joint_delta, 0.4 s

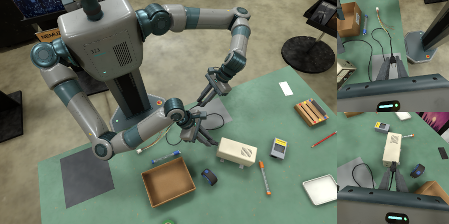R joints 59 -5 -63 97 -144 91 34, 596 236 112, 40 41 -82, 72 -70 0, 19. L joints 12 73 -13 130 -79 78 -48, 399 309 97, 0 -54 -84, -100 0 0, 22. Torso joints 686. Base. Camera 814 10 957, -45 13 -88, 41 91 -8

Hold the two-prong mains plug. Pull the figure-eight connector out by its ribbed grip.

R594498561524587553498481 L709486493501603614627478 B500500500
